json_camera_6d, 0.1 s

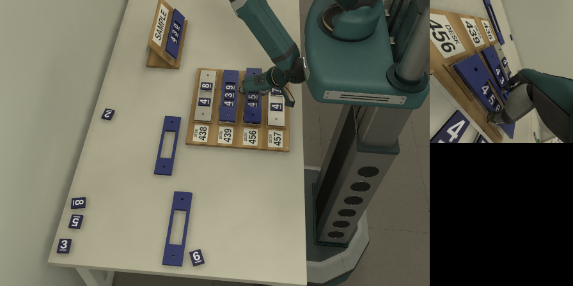R 129 -168 1543, 3 16 99, -100 -6 4, 33, tips 14 14 124, 15 78 125, 6 45 63. Base. Camera 1989, 0 -58 -81
{"arm": {"position": [0.129, -0.168, 1.543], "rotation": [-0.071, 0.984, -0.161, -0.997, -0.065, 0.041], "gripper": 0.033, "thumb": [0.014, 0.014, 0.124], "index": [0.015, 0.078, 0.125], "middle": [0.006, 0.045, 0.063]}, "base": [0.000, 0.000, 0.000]}

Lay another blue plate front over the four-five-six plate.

{"arm": {"position": [0.127, -0.167, 1.546], "rotation": [-0.069, 0.984, -0.163, -0.997, -0.063, 0.039], "gripper": 0.018, "thumb": [0.014, 0.022, 0.124], "index": [0.016, 0.070, 0.124], "middle": [0.006, 0.045, 0.063]}, "base": [0.000, 0.000, 0.000]}
